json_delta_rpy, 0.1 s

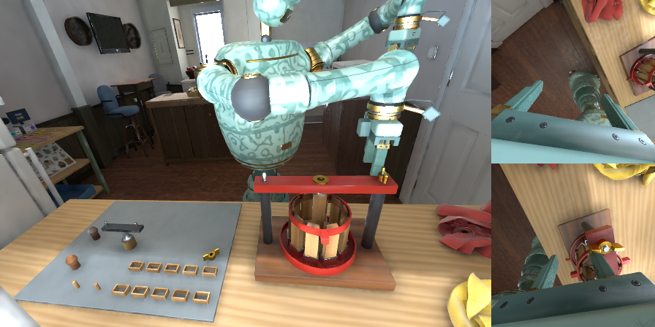R 510 -83 259, -1 -2 -100, 63 -77 1, 58. L 398 255 427, 0 0 -100, 0 -100 0, 110. Base. Camera 712 -608 543, -72 51 -47, 61 79 -9

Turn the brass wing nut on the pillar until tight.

{"right": {"position": {"x": 11.9, "y": 0.7, "z": -0.3}, "rotation": {"roll": 0.2, "pitch": 0.2, "yaw": 1.4}}}
